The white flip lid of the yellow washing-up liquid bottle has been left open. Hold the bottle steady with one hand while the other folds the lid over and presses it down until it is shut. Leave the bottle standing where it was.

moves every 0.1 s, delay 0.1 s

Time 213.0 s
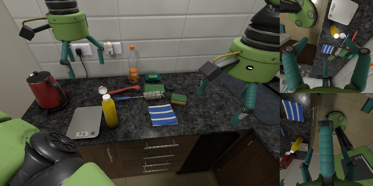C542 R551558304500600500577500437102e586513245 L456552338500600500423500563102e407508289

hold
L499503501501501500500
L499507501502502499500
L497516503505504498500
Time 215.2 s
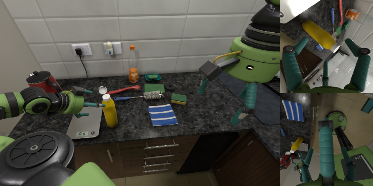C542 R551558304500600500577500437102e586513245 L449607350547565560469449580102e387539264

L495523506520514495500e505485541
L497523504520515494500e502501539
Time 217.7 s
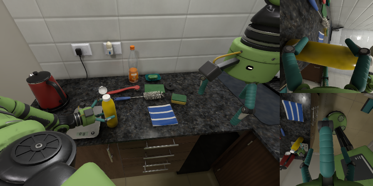C542 R551558304500600500577500437102e586513245 L461630364580521557486415551102e396556306

L507502504500500500460e504502508
L504501501500500500461e502501504
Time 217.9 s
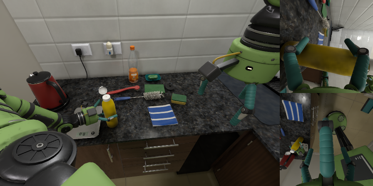C542 R551558304500600500577500437102e586513245 L463631365580521557486415551083e397557308

Le500500501
hold
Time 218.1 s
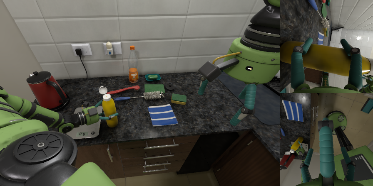C542 R551558304500600500577500437102e586513245 L463631365580521557486415551083e398557308

hold
hold
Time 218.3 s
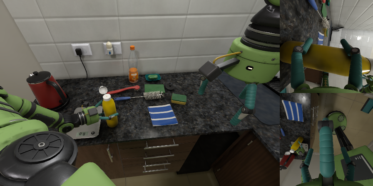C542 R551558304500600500577500437102e586513245 L463630365580521557486415551083e398556308

hold
hold
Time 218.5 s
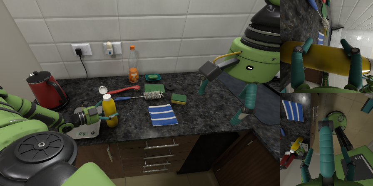C542 R551558304500600500577500437102e586513245 L463630365580521557486415551083e397556308

R499503503501501502485 L502497499
R497506508502502505471 L504494499
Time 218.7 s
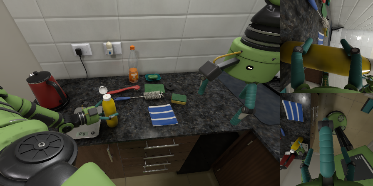C542 R551558304500600500577500436101e586513245 L463630365580521557486415551083e397556308

R493513516504504510500 L509487497500502500500
R490519524507505515473 L516481496500504500500
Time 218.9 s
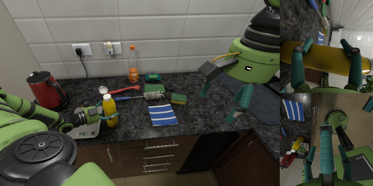C542 R550559306496600502576504435073e587515245 L464629364580521557486415551083e397556307

R486526532509507520500 L528480492500510500500
R484530538511509524481 L539482488500516500500
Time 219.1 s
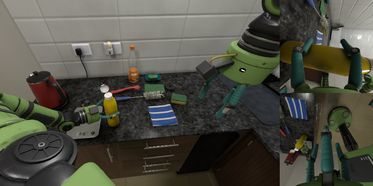C542 R548563310487599506573514433058e589519246 L467626364582521554488415552083e396554306

R483533542512510526500 L551488484500523499500
R482533544513511528482 L559493482500528499500
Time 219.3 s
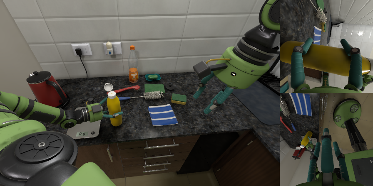C542 R545568317474596513567528431044e592525248 L474624361587521545493415553083e397555307

R482534545513511528500 L563497480500531500500
R482533545513511528482e515547505 L564498479500532500500
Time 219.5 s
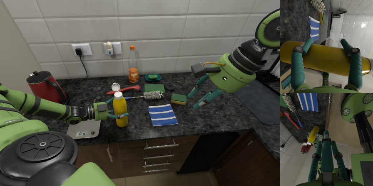C542 R542573323461590521558542430030e595532249 L484623358593520530501415553083e400557311

R482533544513510528500 L564498478500533500500
R483532544513510528481 L564498478500533500500
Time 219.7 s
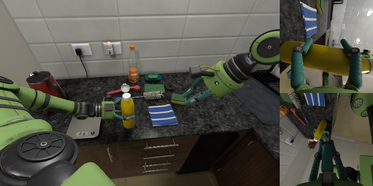C542 R539578330450581530547554430015e597539250 L494623355597520513511415552083e404560316

R483533543513511528500 L563498479500532500500
R483532544513511527500 L560499480501530501500
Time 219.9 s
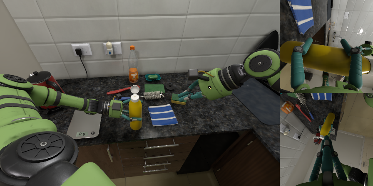C542 R537584337440571537534565432002e598548251 L504623352598520495520415549083e409563322

R484530541512510525500 L551499483501526501500
R486527536511509523500 L541499486501521501500
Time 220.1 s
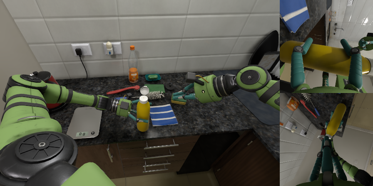C542 R534589344433559545520573435002e597558253 L513623348596520480527415545083e416567326

R489521528509507518500 L527499490500515500500
R492514519507506513500 L516499493500509500500
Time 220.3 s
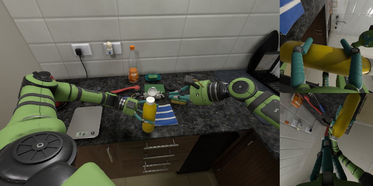C542 R532592349429549551509578438002e595566253 L519623347593521471532415542083e421568330

R496508511
hold
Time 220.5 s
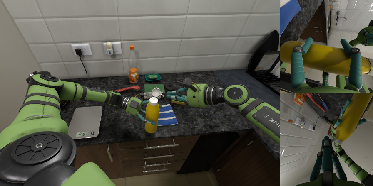C542 R531594351428544554503580440002e594570254 L520623346592521468533415541083e422569331

L501499499
hold
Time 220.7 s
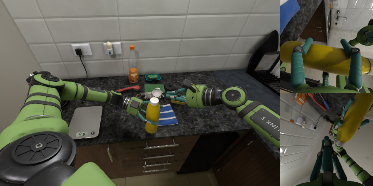C542 R531594352428543555502581441002e594571254 L520622346592521468534415541083e423569331

hold
R495502503
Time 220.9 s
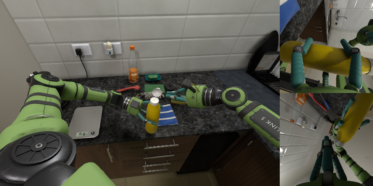C542 R531594352428543555502581441002e594571254 L521622346592521468534415541083e423569331

R489505506 L500500500
R481509512
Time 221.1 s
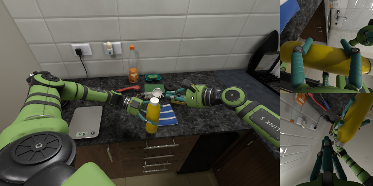C542 R530595353428542555502581441002e592571255 L521622346592521468534415541083e423569331

R476511515
R477507515
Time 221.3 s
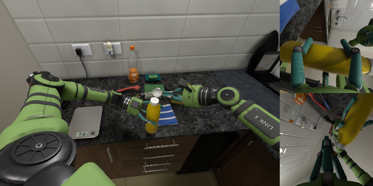C542 R527597355428543555503580441002e589572257 L521622346592521468533415541083e423569331

R482500511
R489488505
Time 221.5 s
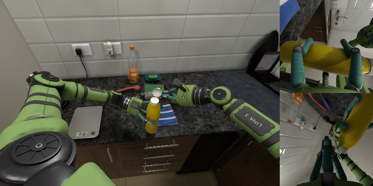C542 R523597357428543555503580441002e587572259 L521623346592521468533415541083e423569331

R494480500
R496476493
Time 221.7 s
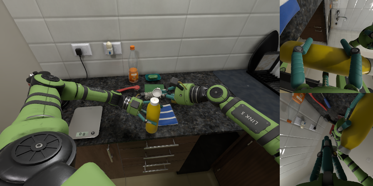C542 R522595357428543555502581441002e586570260 L521622346592520468533415541083e423569331

R495476488
R493479483
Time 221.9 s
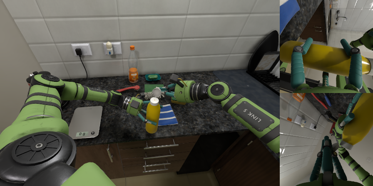C542 R522591356428543555502580441002e588568259 L521623346592521468533415541083e423569331

R490481480
R489487478e515484490
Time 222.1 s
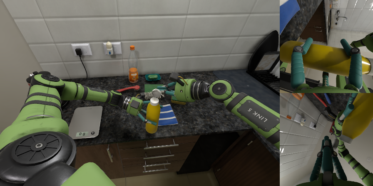C542 R520588353428543555502581441002e590565258 L521623346592521468533415541083e423569331

R487492476e514485490
R487499475e513488490
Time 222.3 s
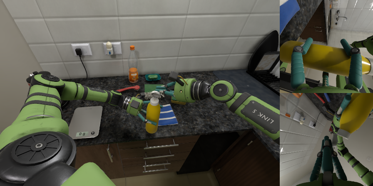C542 R518586350428543555502581441002e592563257 L521622346592521467533415541083e423569331

R488503476e512489490
R491507482e509494492
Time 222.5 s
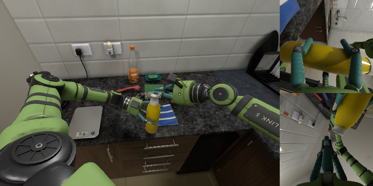C542 R516587346428543555502581441002e594561255 L521623346592521468533415541083e423569331

R494508488e505498496 Le501498501
R497509494e502502498
